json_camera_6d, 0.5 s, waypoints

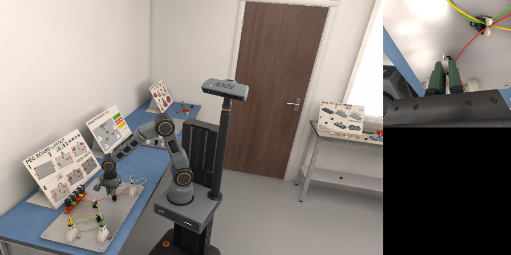R -429 347 1357, -7 91 40, -98 -14 16, 10. Base. Camera 987, 7 -91 -41
{"arm": {"position": [-0.429, 0.347, 1.357], "rotation": [-0.203, 0.385, -0.900, -0.977, -0.142, 0.159], "gripper": 0.010}, "base": [0.000, 0.000, 0.000]}

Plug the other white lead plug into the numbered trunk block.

{"arm": {"position": [-0.430, 0.351, 1.359], "rotation": [-0.208, 0.384, -0.900, -0.976, -0.143, 0.164], "gripper": 0.000}, "base": [0.000, 0.000, 0.000]}
